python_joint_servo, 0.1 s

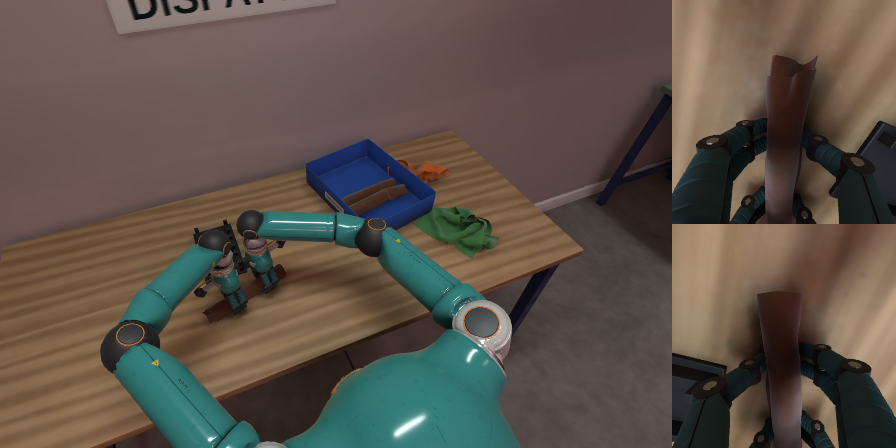R joints 108 26 -68 60 84 -93 -132, 589 8 18, 0 -1 -100, -99 -15 0, 27, tips 0 -23 147, 12 21 148, -12 22 148. L joints 116 48 -91 80 -77 78 63, 575 109 18, -1 0 -100, 99 16 -1, 27, tips 0 23 146, 12 -22 148, -12 -22 148. Torso joints 410. Base. Camera -94 229 977, 57 -39 -72, -56 -83 1
right.servo_j([1.887, 0.452, -1.184, 1.051, 1.464, -1.630, -2.299])
right.gripper.move(0.027)
right.move_thumb(0.000, -0.023, 0.147)
right.move_index(0.012, 0.021, 0.148)
right.move_middle(-0.012, 0.022, 0.148)
left.servo_j([2.029, 0.843, -1.592, 1.391, -1.348, 1.370, 1.106])
left.gripper.move(0.027)
left.move_thumb(0.000, 0.023, 0.146)
left.move_index(0.012, -0.022, 0.148)
left.move_middle(-0.012, -0.022, 0.148)
torso.move(0.410)
base.move(0.000, 0.000, 0.000)

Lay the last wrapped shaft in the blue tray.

right.servo_j([1.887, 0.451, -1.184, 1.050, 1.463, -1.629, -2.299])
right.gripper.move(0.011)
right.move_thumb(0.000, 0.012, 0.128)
right.move_index(0.012, -0.007, 0.135)
right.move_middle(-0.012, -0.007, 0.135)
left.servo_j([2.028, 0.842, -1.593, 1.392, -1.350, 1.368, 1.108])
left.gripper.move(0.009)
left.move_thumb(0.000, -0.012, 0.128)
left.move_index(0.012, 0.006, 0.135)
left.move_middle(-0.012, 0.006, 0.135)
